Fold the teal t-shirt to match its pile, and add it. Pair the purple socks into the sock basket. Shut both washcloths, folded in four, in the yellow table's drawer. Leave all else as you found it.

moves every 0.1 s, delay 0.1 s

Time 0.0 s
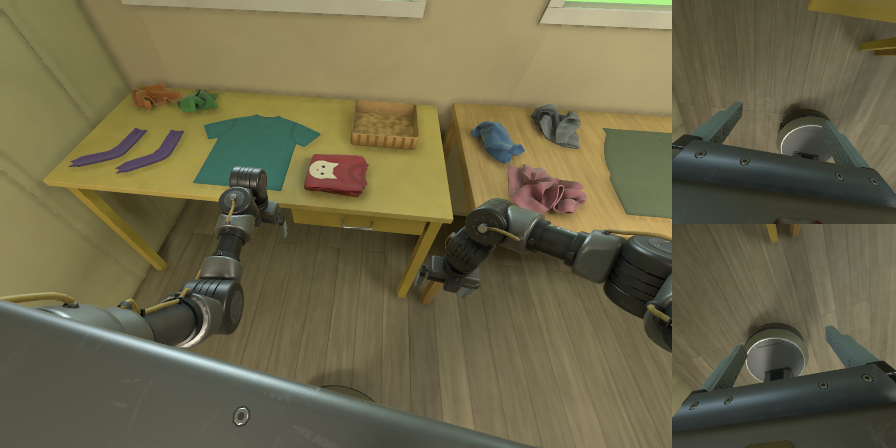C555 R570686320500600500597500475110e611592283 L446685369500600500597500475110e440634292 E513554

hold
E491498
E468494
E435487
E400481
E373475
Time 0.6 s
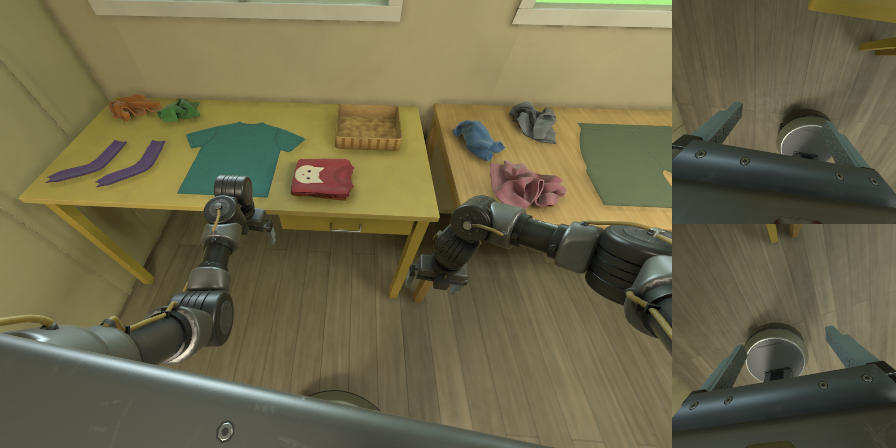C554 R561687326500600500599500485110e605592294 L432685363500600500599500485110e434634285 E508553

E359472
E360473
E375476
E404481
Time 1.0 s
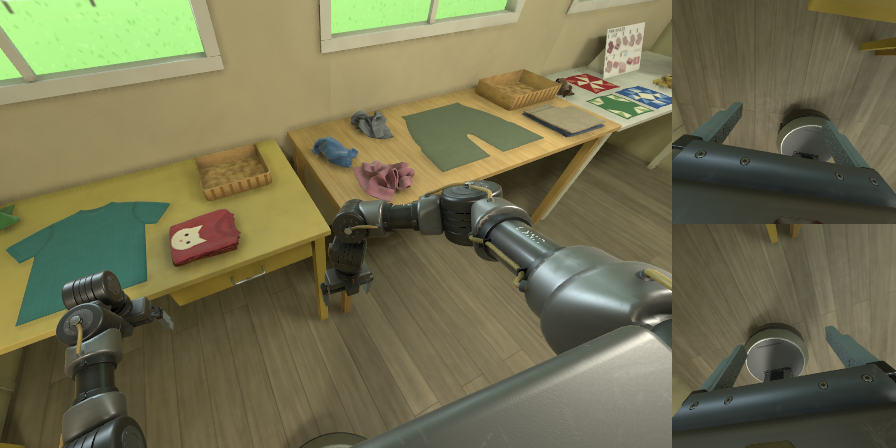C548 R498690343500600500592500538110e553595338 L370688307500600500592500538110e411637242 E477547

E440488
hold
hold
hold
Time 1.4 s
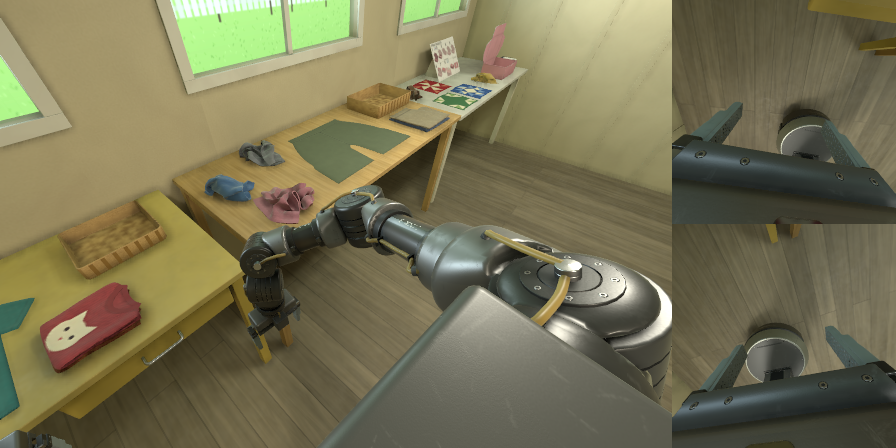C544 R459691336500600500575500566110e513597349 L349690261500600500575500566110e410639212 E458543

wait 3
E498499
E482492
E452478
E417461
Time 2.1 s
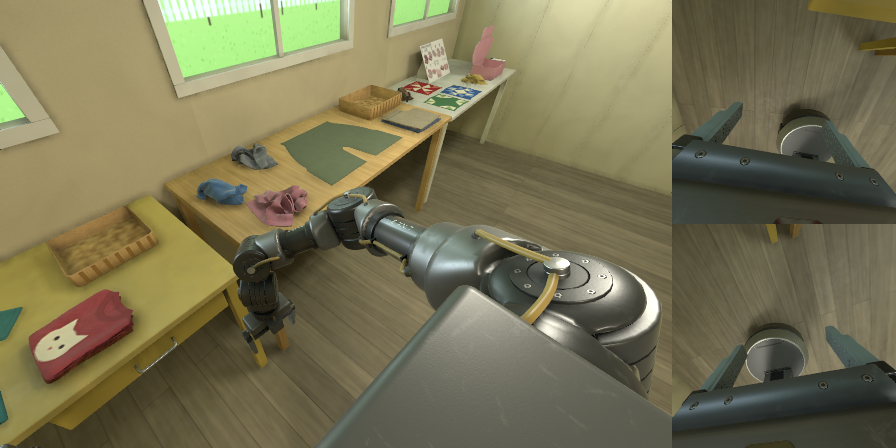C544 R457692335500600500573500568110e510597349 L348690257500600500573500568110e410639210 E456543

E389448
E375441
E380444
E402454
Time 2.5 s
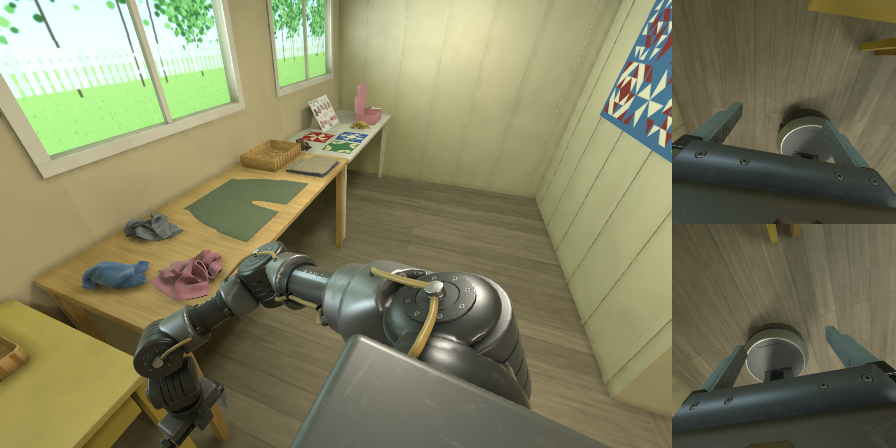C533 R417697310500600500542500591110e461602343 L346695197500600500542500591110e421644176 E434532

E437471
hold
hold
hold
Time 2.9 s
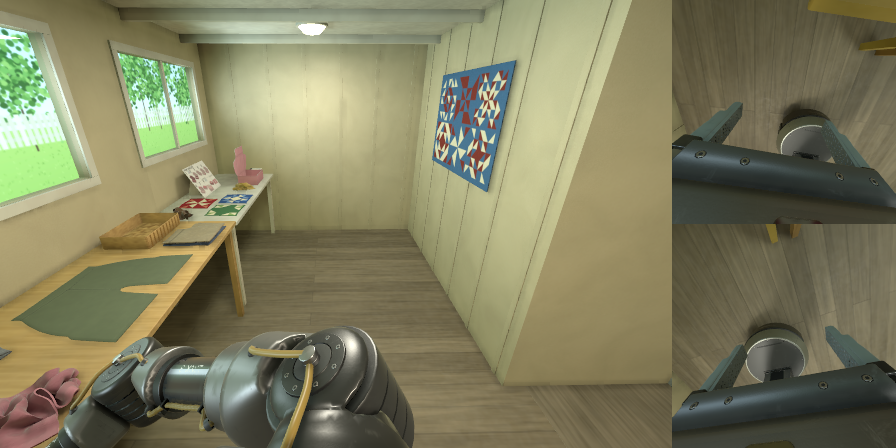C524 R392701278500600500510500600110e422607324 L363700147500600500510500600110e440649153 E415523

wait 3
E502500
E511501
E530504
E556507
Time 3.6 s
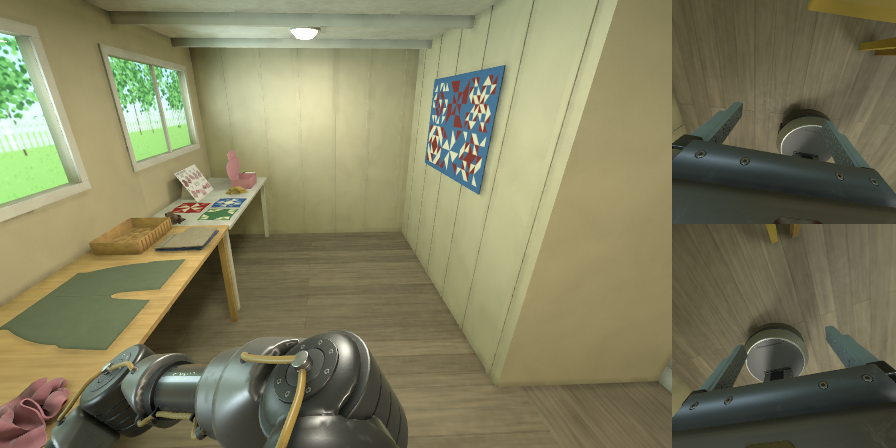C524 R392702277500600500509500600110e422607323 L363700147500600500509500600110e440649153 E415523

E584511
E611515
E634518
E654521
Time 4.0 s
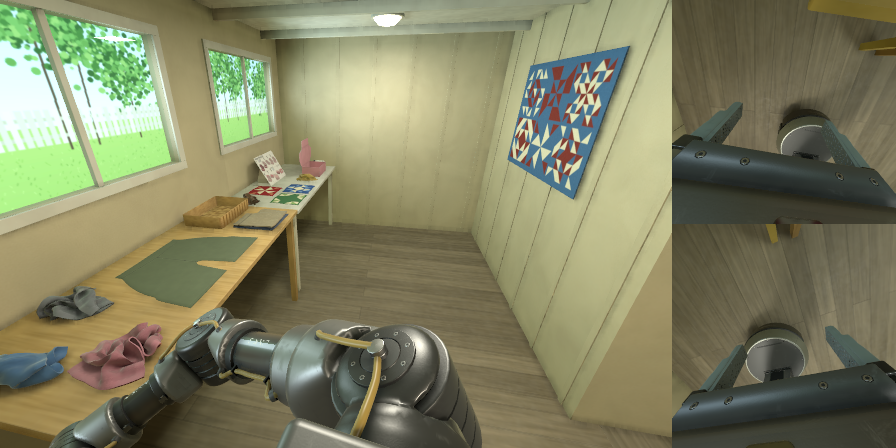C526 R412700305500600500537500593110e454606341 L348699188500600500537500593110e424648172 E431525

E670523
E679524
E683524
E681524
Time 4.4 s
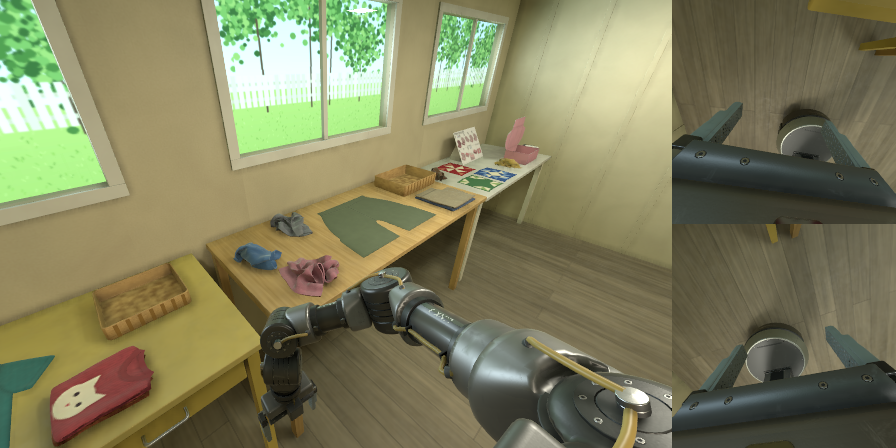C531 R483698340500600500587500549110e538603342 L360696289500600500587500549110e409645229 E470530

E676523
E665522
E648520
E626517
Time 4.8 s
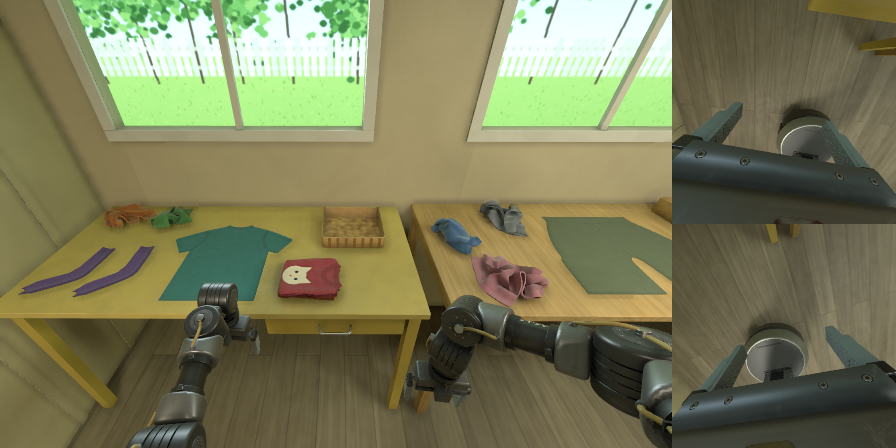C537 R567695319500600500598500478110e609600284 L441693364500600500598500478110e438642287 E512536

E600513
E572510
E543506
hold
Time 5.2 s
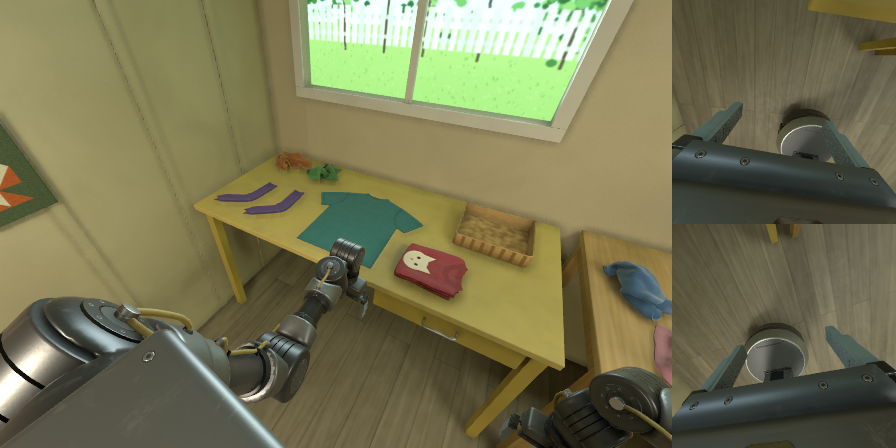C541 R604693277500600500577500436110e625599227 L513691375500600500577500436110e474641307 E539540

hold
hold
hold
hold
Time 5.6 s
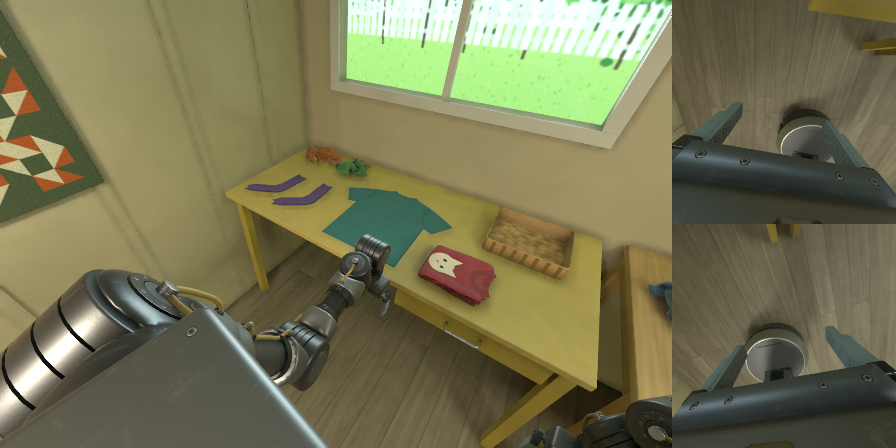C541 R608693270500600500572500431110e625598217 L524691373500600500572500431110e481640309 E543540

hold
L500497494501502498495
L501494487503504495485
L502491477505507493500
L502488471506509491490
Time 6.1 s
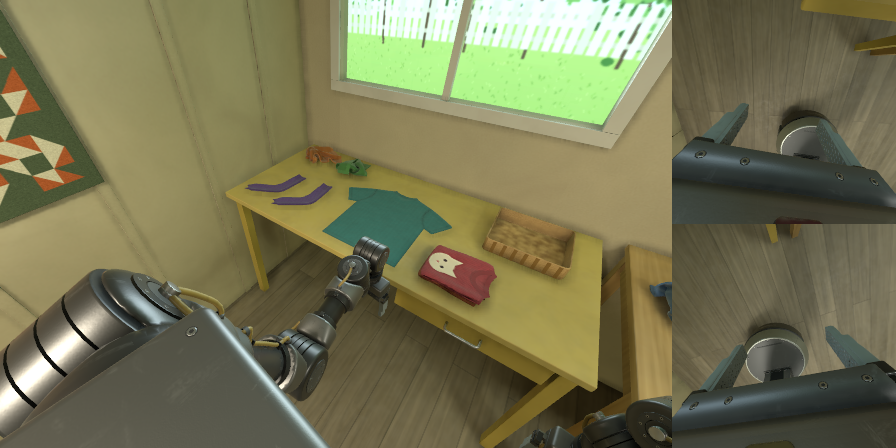C541 R608693269500600500572500431110e625598217 L524690370504600502569499428095e480642305 E543540

L502486468506510490500
L501487470506510490500
L501492481504507493500
Le496503490
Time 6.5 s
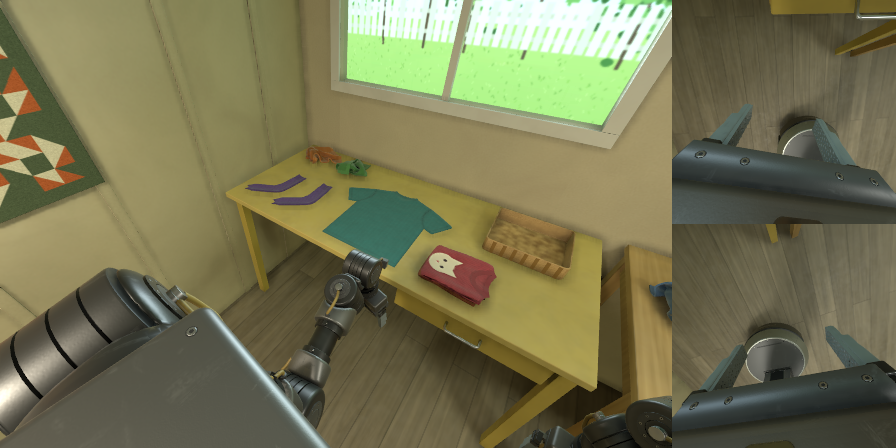C541 R608693270500600500572500431110e626598218 L525684358519598509559496419085e479648288 E543540

L500500500500500500500
L499501500500500501490e491501505
L501497492501502498500e495502492
L502491480504506493500e500504472
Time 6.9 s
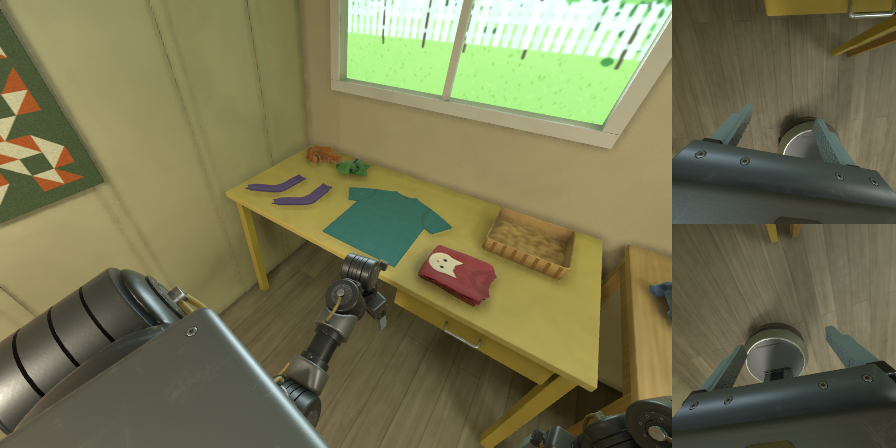C541 R608693269500600500572500431110e625598217 L525684357520598510558496418077e477649286 E543540

L502490478504507493500e502504469
L500494487503504496500e498502485
L500498497e493501501
Le492501507
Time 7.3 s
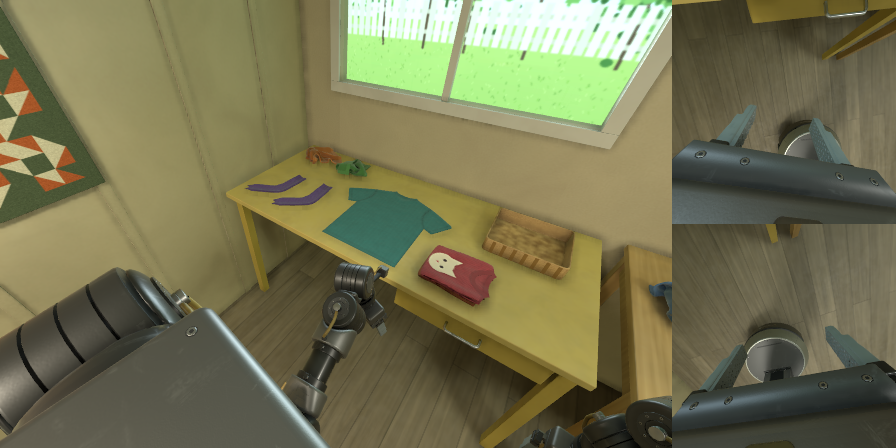C541 R608693270500600500572500431110e625598218 L525681351528595513552496414075e476650278 E543540

L500500498500501500490
L501494486502504496500e499502485
L502489476505507493500e503501470
L502491481504506494500e500501479
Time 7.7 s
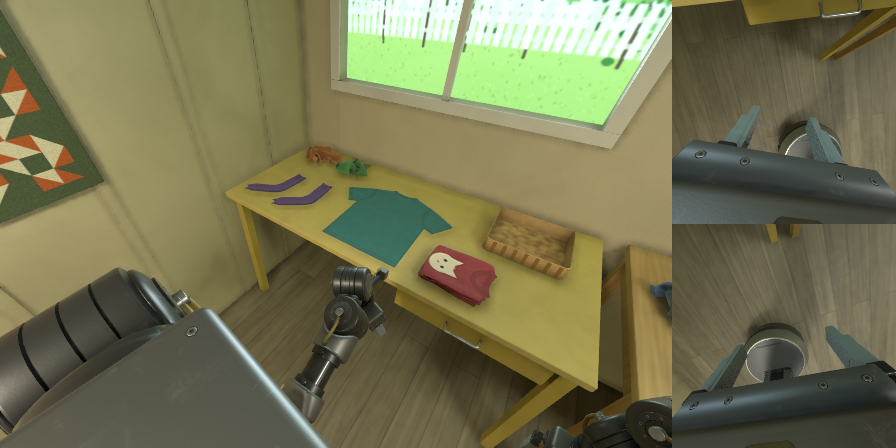C541 R608693269500600500572500431110e625598217 L525680347532594513548496413065e474650276 E543540

Le494501499
Le490502512
L499501502e489502514
Le489501515
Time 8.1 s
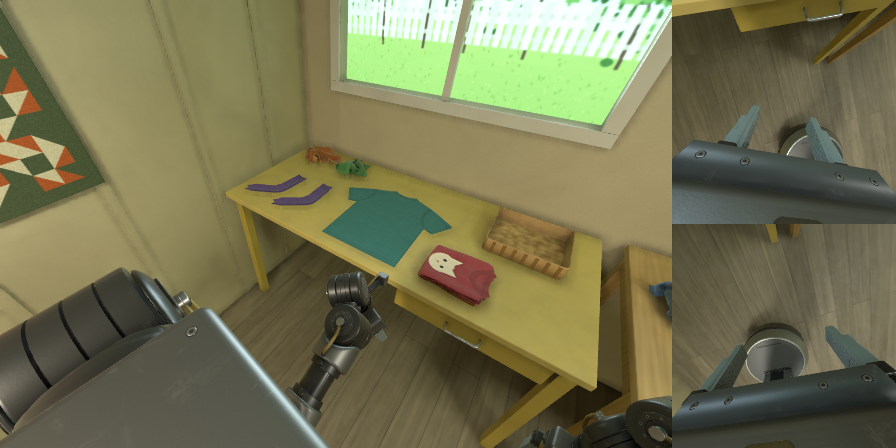C541 R608693269500600500572500431110e625598217 L526678344536592514545496411065e472651273 E543540

L500497493501502498490e493501504
L502491481504505494500e501500481
L502490477505507493500e502500474
L501493485e497501489
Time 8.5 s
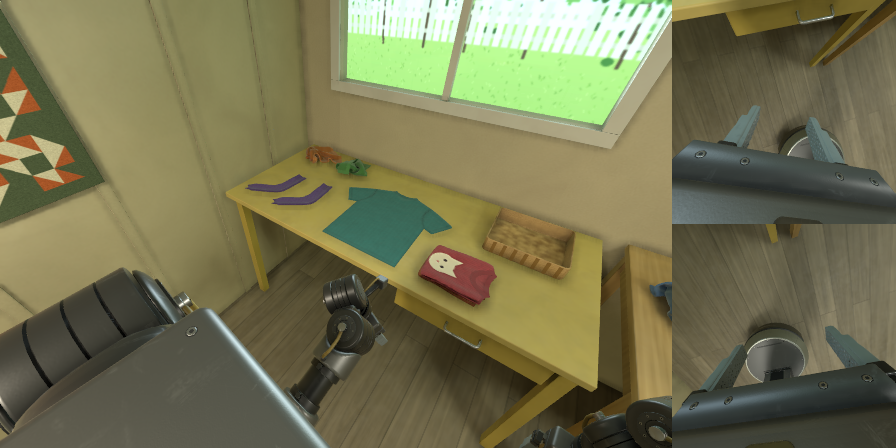C541 R608693269500600500572500431110e625598217 L526676340541590515541497409058e470651273 E543540

Le491502509
Le489502518
L500500499500501499490e490501516
L500494487502504496500e497501494
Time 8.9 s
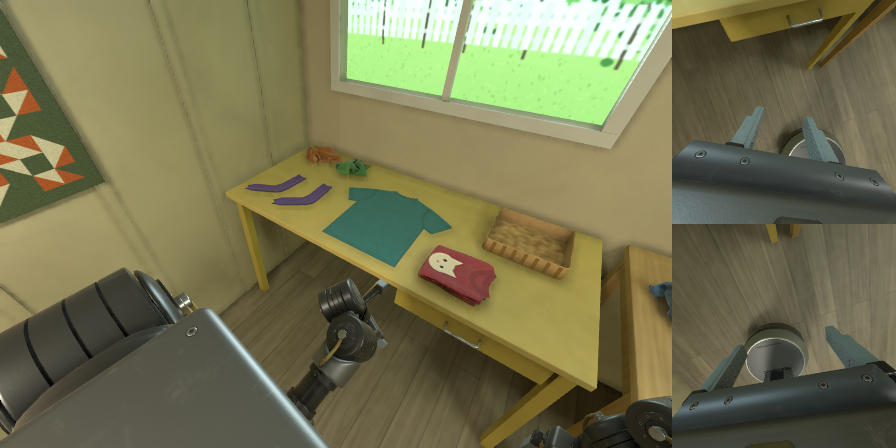C541 R608693269500600500572500431110e625598217 L526675337543589516538498408048e467652273 E543540

L501489475504507492495e506499470
L501488473505508492500
L502491479504506494500e508498475
L501495490502503497500e502499490
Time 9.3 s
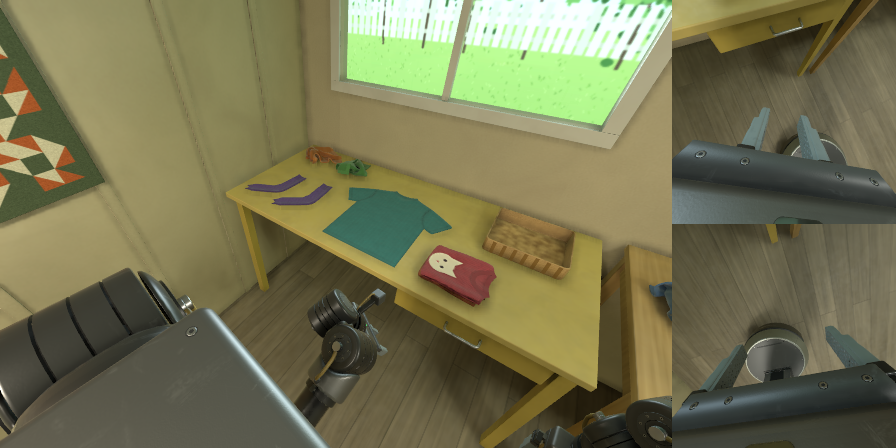C541 R608693270500600500572500431110e625598218 L526671329553583516530500404040e468651266 E543540

Le500500498
hold
hold
hold
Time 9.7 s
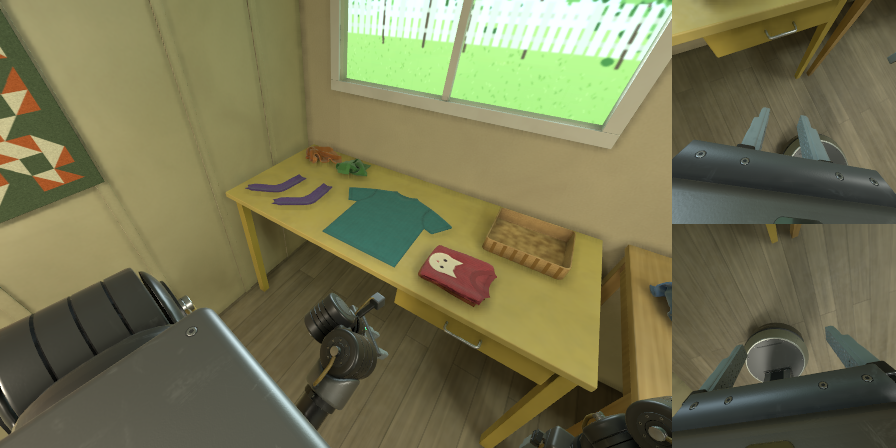C541 R608693269500600500572500431110e626598217 L526671327555582516528500404040e469651262 E543540

hold
hold
R497500504502499500500
R492500514506497500500
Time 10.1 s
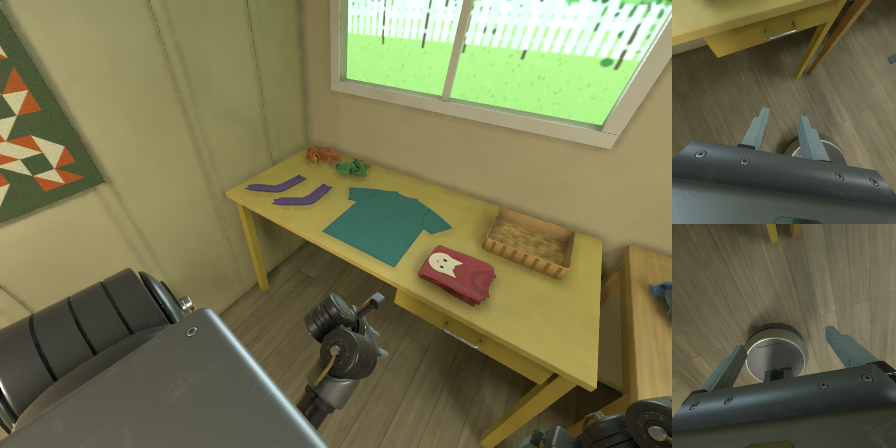C541 R608693270500600500572500431110e625598218 L526671327555582516528500404040e469651263 E543540

R485500527511494500500e495513497
R478497542517492500500e491521494
R474491553523492498500e489526490
R477481561527494495500e487529487
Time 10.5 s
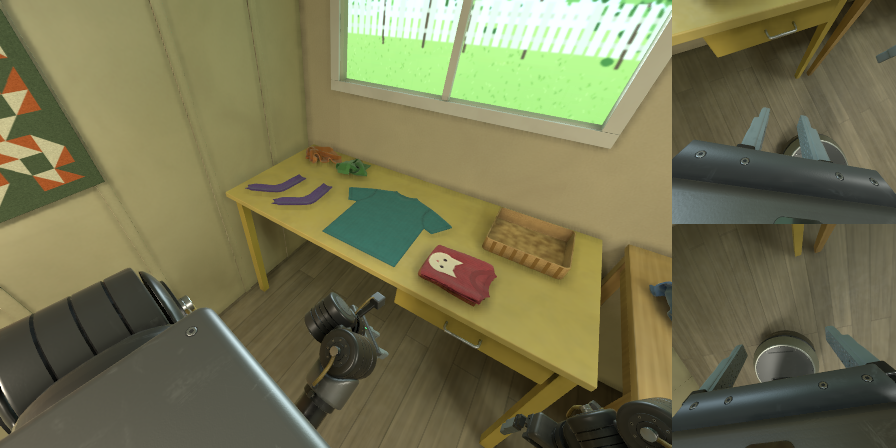C541 R602692283500598518578512438110e623603217 L526671327555582516528500404040e468651263 E543540

R485472561528498492500e483534484
R499463556527504490500e481536480
R516457543524510487500e478537476
R533455525519516485500e476538472
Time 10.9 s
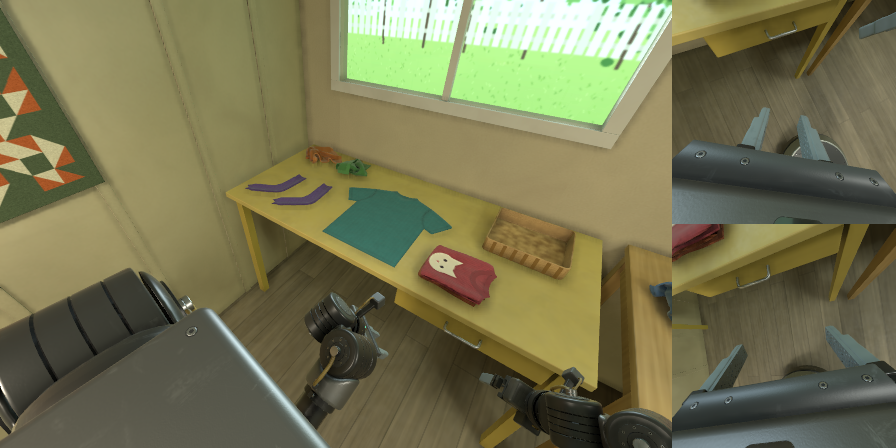C541 R598680306511585551580523445110e617615211 L526671327555582516528500404040e469651263 E543540

R548459502512522486500e474537469
R557469478504525489500e473534468
R559480456497527492500e473531467
R554492439491527496500e476526468
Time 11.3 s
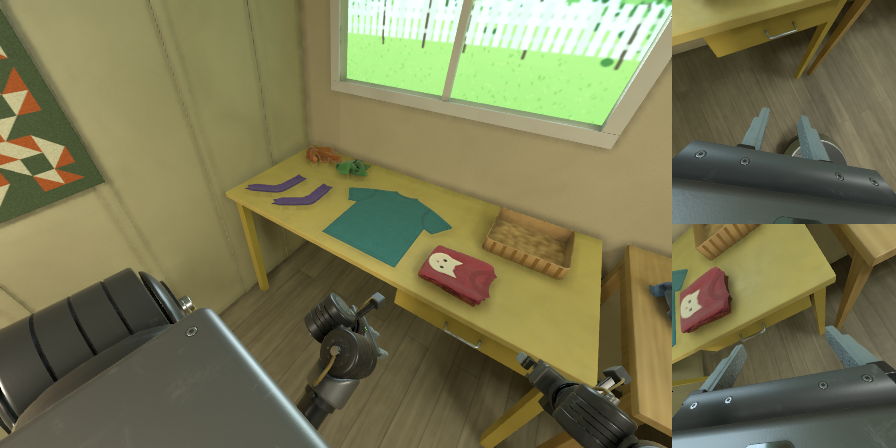C541 R617666304540574554565518426110e606630201 L526671327555582516528500404040e469651263 E543540

R544500431488525501500e479520471
R533505431488521504500e482515474
R522507437489517506500e486511477
R513508448490513506500
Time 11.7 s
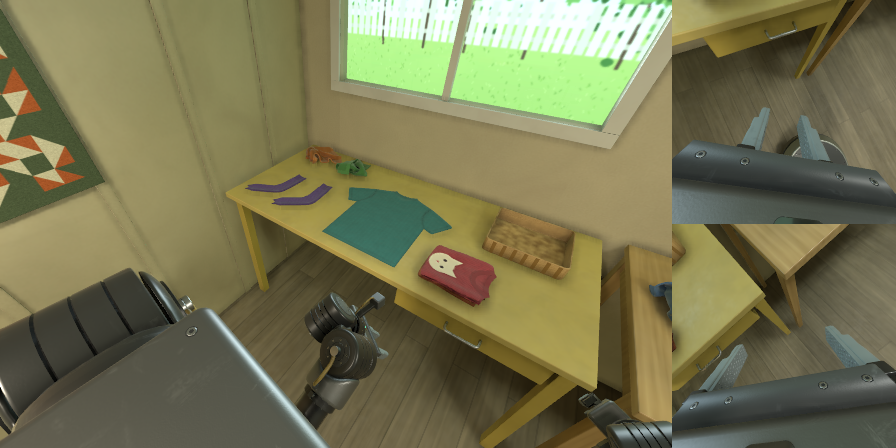C541 R633666277551582527539506408110e595639189 L526671328555582516528500404040e469651263 E543540

R506507463493509505500
R503503480496505503500
hold
R500500499499501500500
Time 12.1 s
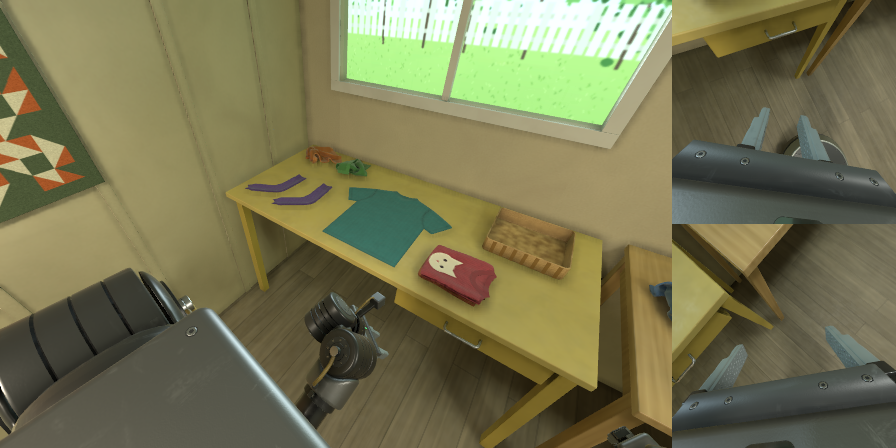C541 R635668264548587515528501404110e591642184 L526670328555582516528500404040e468651263 E543540

hold
hold
hold
Le498500504
Le493501511
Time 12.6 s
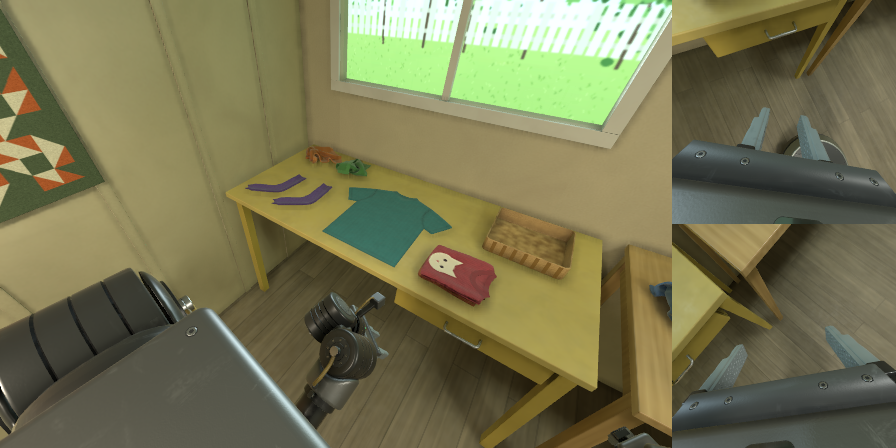C541 R635668264548587514528500404110e591642184 L526671328555582516528500404040e468651263 E543540

Le490502516
hold
Le497501506
hold
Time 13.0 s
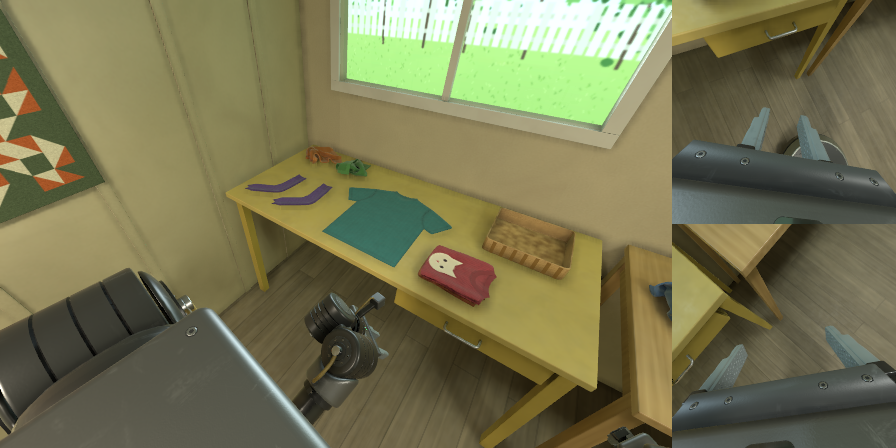C541 R635669264548587514528500404110e592642184 L526671328555582516528500404040e466652267 E543540

hold
hold
B500500502
B502500509
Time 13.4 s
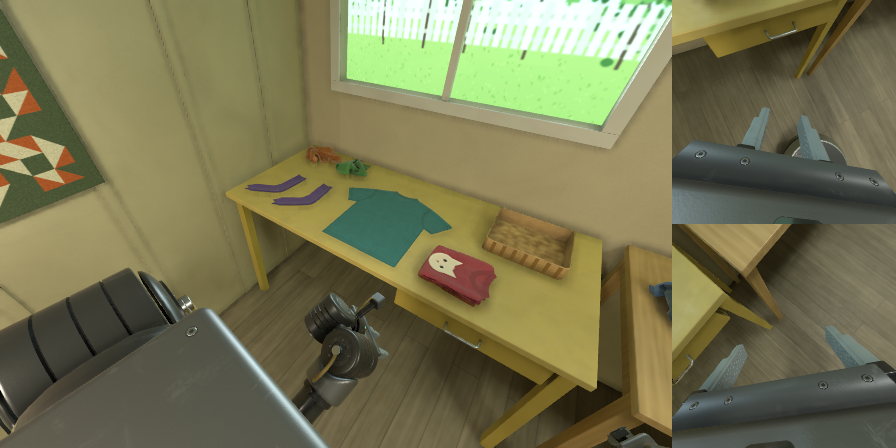C541 R635669264548587514528500404110e591642184 L526671328555582516528500404040e465652268 E543540

L500500500 B504500519
B505500529
R500500502 B507500537
R499500502 L499500501 B509500546
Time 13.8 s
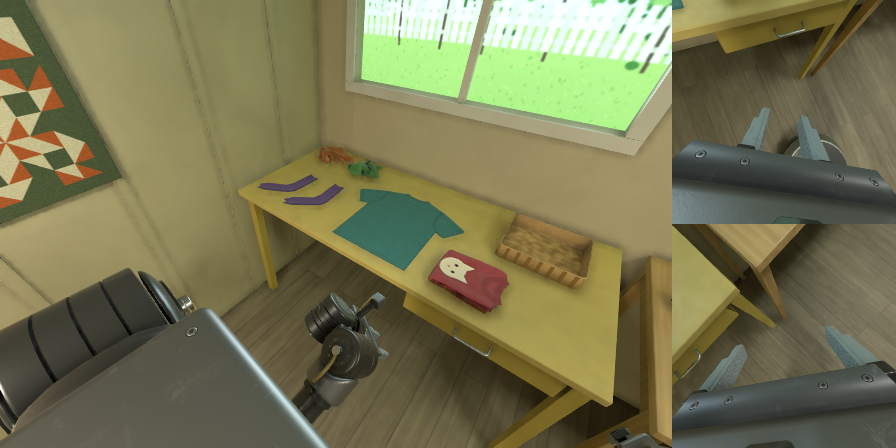C541 R635669264548587514528500404110e591642182 L526671328555582516528500404040e465652268 E543540

B510501554
L499500501 B511501562
B513501568
B514501573
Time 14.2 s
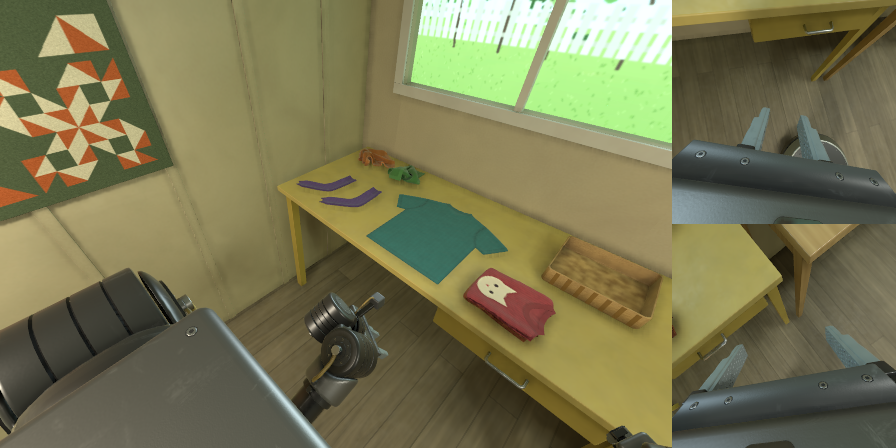C541 R635669265548587514528500404110e590642181 L526671328555582516528500404040e466652268 E543540

R500500501 B514501578
B515501581
R499499501 L499500500 B516501585
R499499501500499500500 L499500500 B517501587
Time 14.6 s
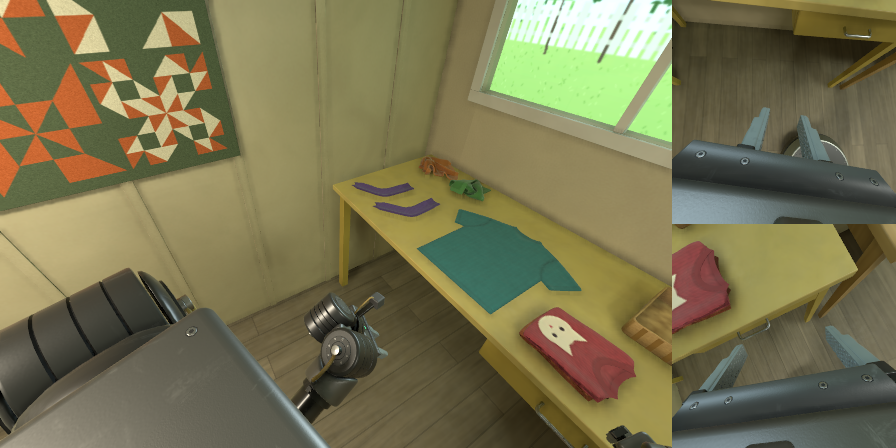C541 R635669265548587514528500404110e590642181 L526671328555582516528500404040e466652268 E543540

B516501587
B516501586
B516501586
B516501582
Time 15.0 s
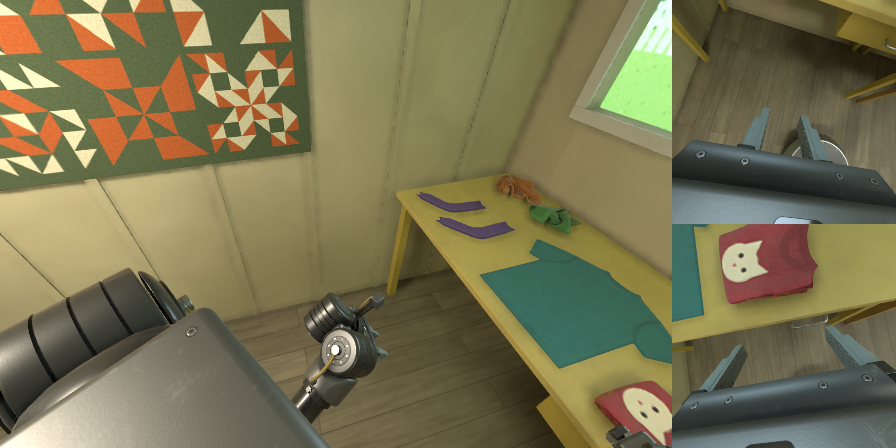C541 R635669265548587514529500404110e590642181 L526671328555582516528500404040e466652268 E543540

B515501578
B514501574
R500500499 B513501569
B511501562
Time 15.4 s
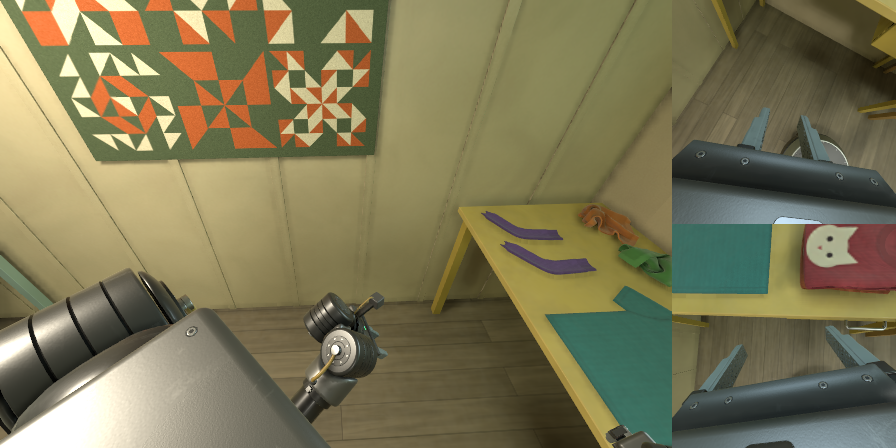C541 R635669265548587514529500404110e590642181 L526671328555582516528500404040e466652268 E543540

B510501555
B509501547
R500500498 B508501539
L501500499 B505501529
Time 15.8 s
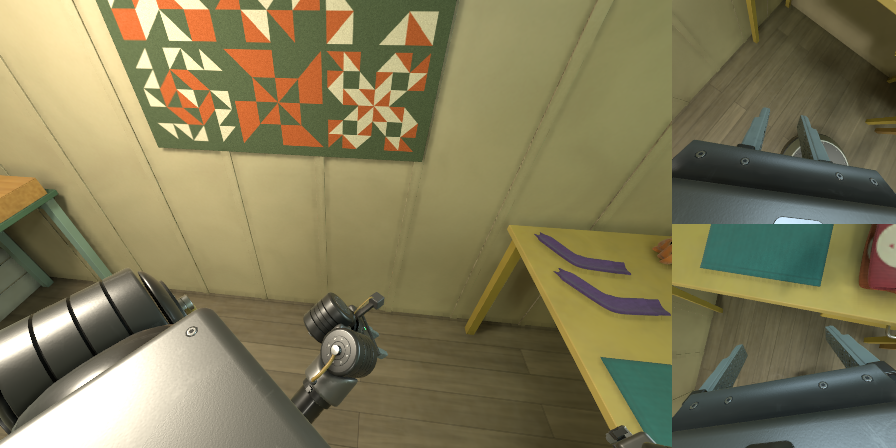C541 R635669265548587514529500404110e591642182 L526671328555582516528500404040e466652268 E543540

L501500499 B504501519
R500499499500501500500 B502501510
R500499498 L501499499 B503501502
B507500496
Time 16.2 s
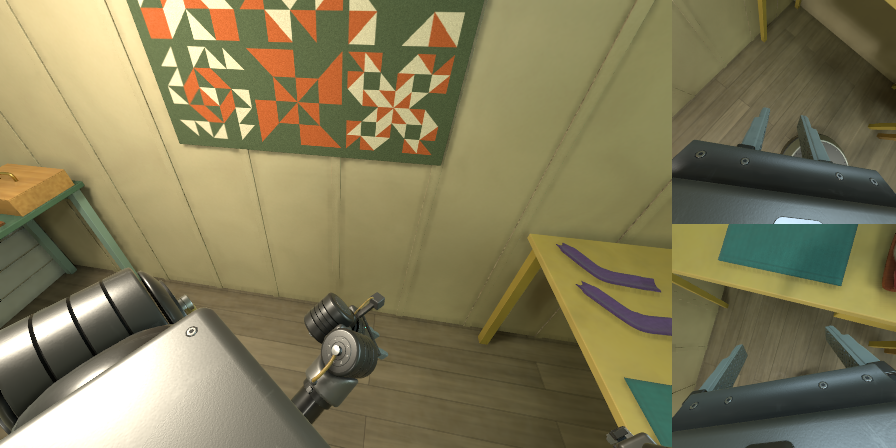C541 R635669265548587514528500404110e591642184 L526671328555582516528500404040e465652268 E543540

B515500492
B523500487
B531500483
B539500478
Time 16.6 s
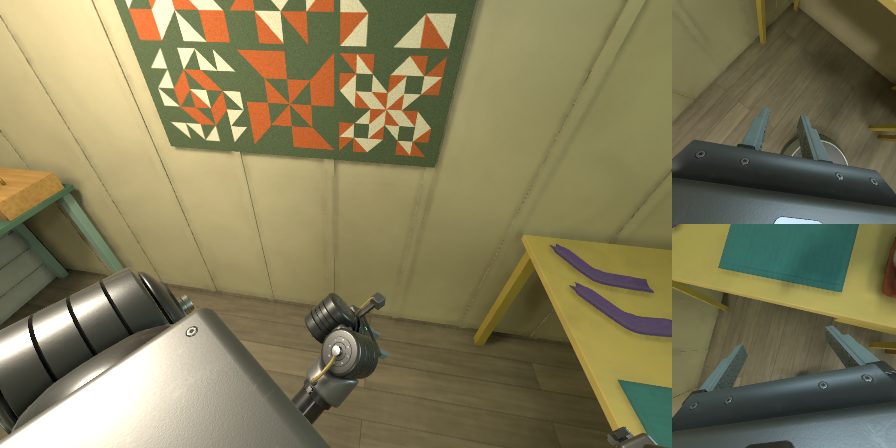C541 R635668264548587514528500404110e591642184 L527671328555582516528500404040e464652267 E543540

L501501501500501500500 B546499475
R501501500 B552499472
L502501501500500500500 B557498470
B563498468
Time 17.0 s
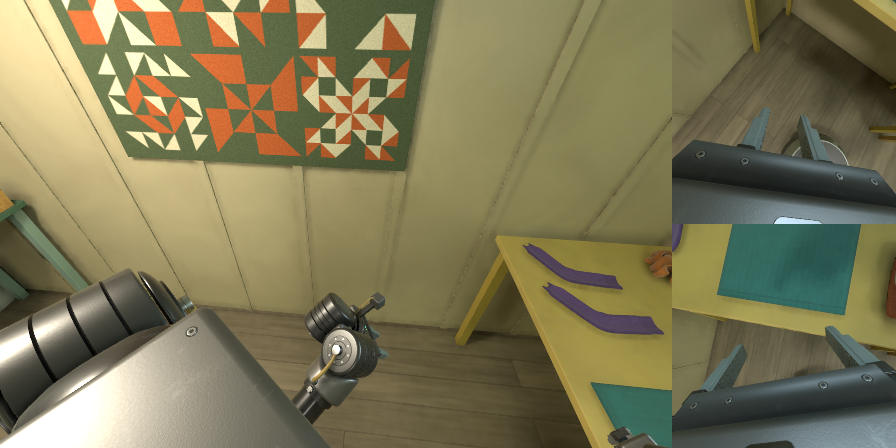C541 R635669264548587514528500404110e590642183 L526671328555582516527500404040e463652266 E543540

R501500500 L501500500 B568498466
B571498465
B572497463
B574497462
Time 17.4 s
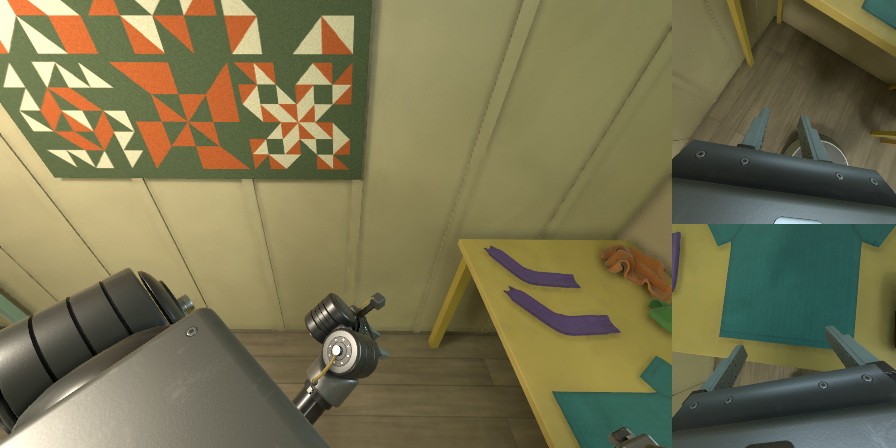C541 R635669264548587514528500404110e589642182 L526671327555582516528500404040e462652264 E543540

B576497463
B577497464
B575497464
B574497466
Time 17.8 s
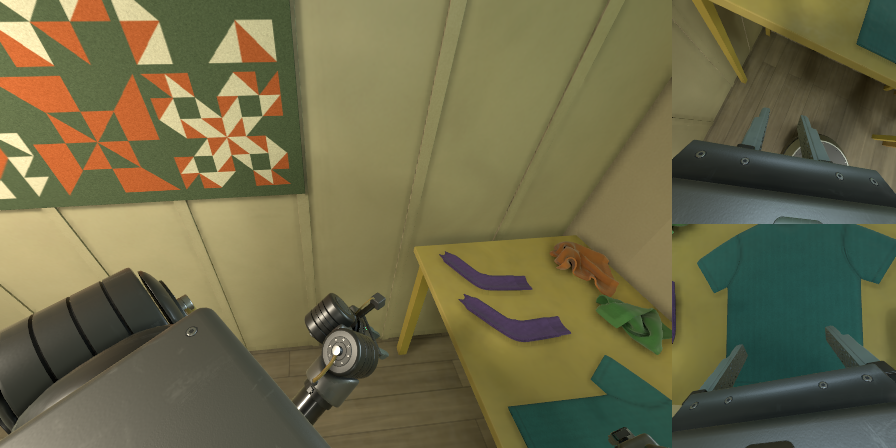C541 R635669264548587514528500404110e589642182 L526671327555582516528500404040e462652264 E543540

B572497466
B569498468
B565498470
B560498472
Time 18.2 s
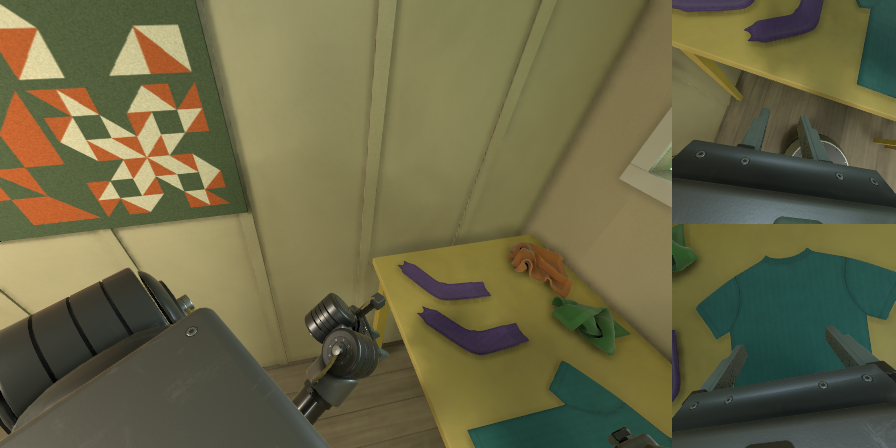C541 R635669264548587514528500404110e589642182 L526671327555582516528500404040e463652265 E543540

B554498473
B547499478
B542499481
B535499484
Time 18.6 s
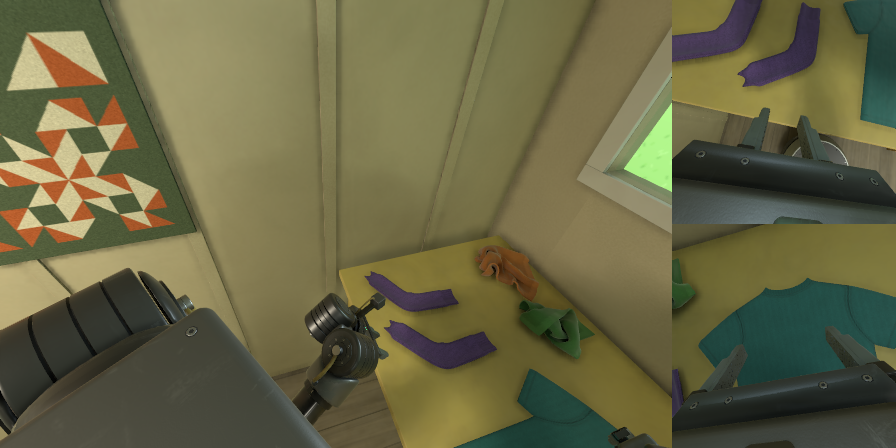C541 R635669264548587514528500404110e590642183 L526671327555582516528500404040e463652266 E543540

R499500501 L499500500 B527499487
B519499492
B511500496
hold
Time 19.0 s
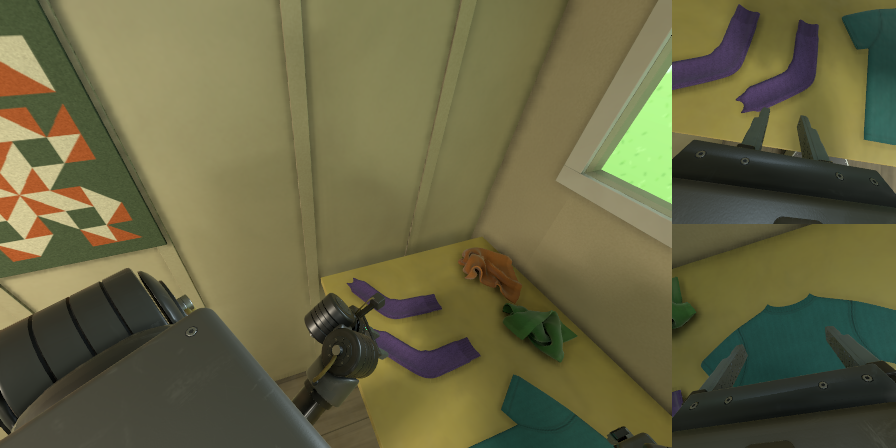C541 R635669264548587513528500404110e590642183 L526671327555582516528500404040e464652266 E543540

hold
R499499499
hold
hold
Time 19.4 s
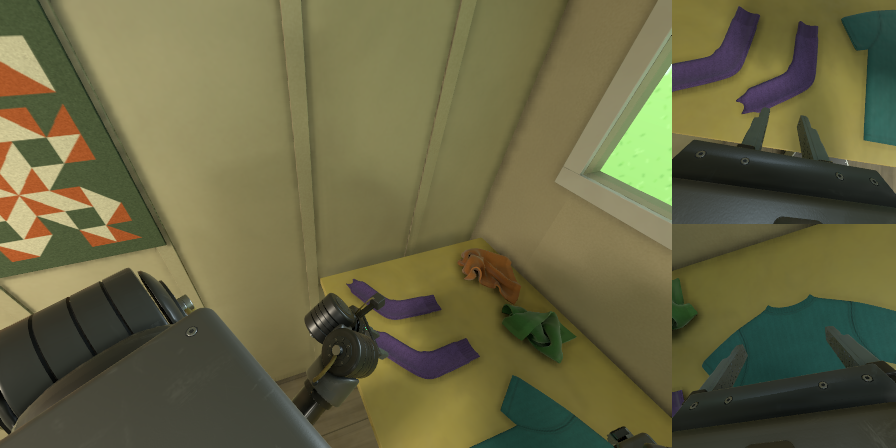C541 R635669264548587514528500404110e592642184 L527671328555582516528500404040e466652268 E543540

hold
hold
hold
E496501
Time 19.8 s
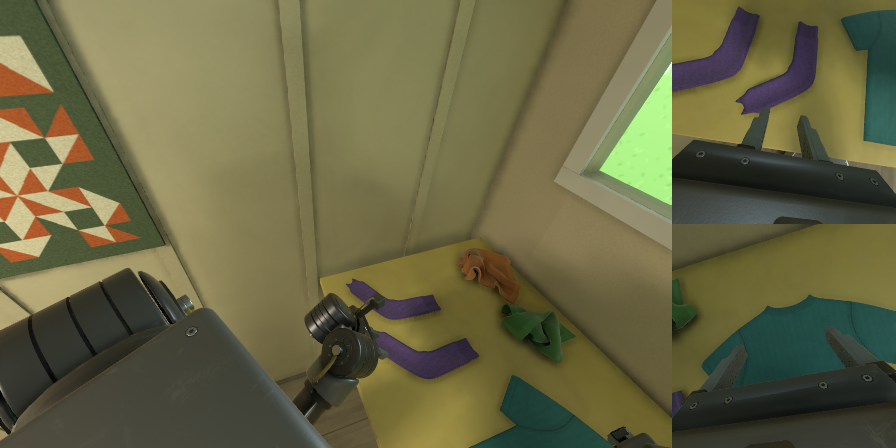C541 R635669264548587514528500404110e591642184 L526671327555582516528500404040e466652267 E543540

E477506
E446515
E411526
E380535
